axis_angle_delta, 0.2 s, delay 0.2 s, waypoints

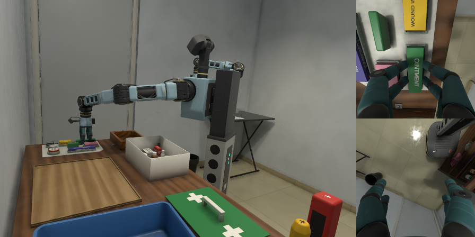R 263 -394 328, 0 0 -100, 0 100 0, 112, tips 19 -66 131, 19 66 131, -19 66 131, -19 -66 131. L 578 382 29, -2 1 -100, 87 -50 -2, 24, tips 19 19 130, 19 -21 131, -19 -21 131, -19 19 131. Base. Camera -466 1237 439, 46 -87 -19, -87 -48 8

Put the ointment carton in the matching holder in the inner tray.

right position: 0.0 0.1 0.0; rotation: -0.91 -0.39 0.14 0.1
left position: 0.0 0.0 -0.1; rotation: -0.05 -1.00 0.03 0.7; gripper: 3.1; thumb: 0.0 0.4 0.0; index: 0.0 -0.4 0.0; middle: 0.0 -0.3 0.0; ring: 0.0 0.4 0.0
base: 0.0 0.0 0.1
